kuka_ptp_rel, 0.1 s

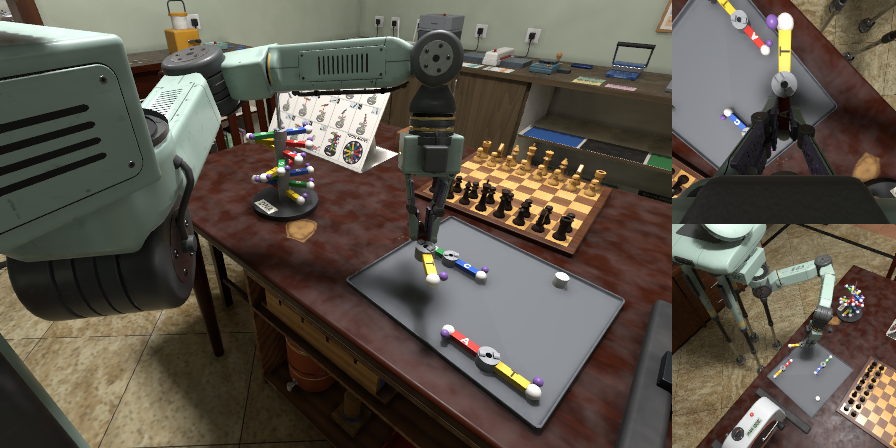R joints -40 98 79 114 64 92 -106, 588 -169 131, -22 -13 -97, -48 88 -1, 13. Torso joints 605. Base. Camera 107 -290 461, 72 42 -56, 51 -86 1

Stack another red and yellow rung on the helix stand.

PTP_REL {A1 -2.08, A2 2.28, A3 -0.54, A4 -0.57, A5 -1.70, A6 2.60, A7 11.91}
GRIP(0.3)
SET_torso({t1 1.0})
